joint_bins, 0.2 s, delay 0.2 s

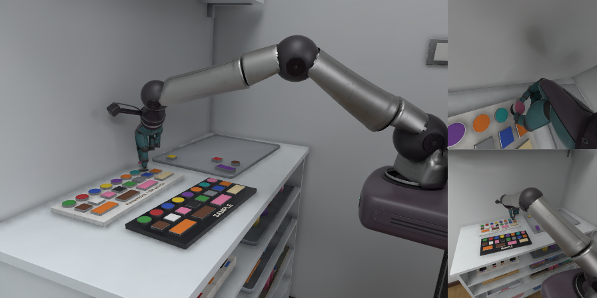R joints -33 62 -22 49 -16 53 69, 743 208 40, 0 0 -100, 81 -59 0, 14, tips 15 27 124, 16 67 125, 7 45 62, -10 42 56, -22 42 51. Torso joints 574. Base. Camera 36 931 362, 50 -83 -27, -85 -53 5

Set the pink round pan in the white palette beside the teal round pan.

128 129 128 129 128 126 129 0 128 128 128 128 128 128 128 128 128 128 128 128 128 128 128 128 128 128 128
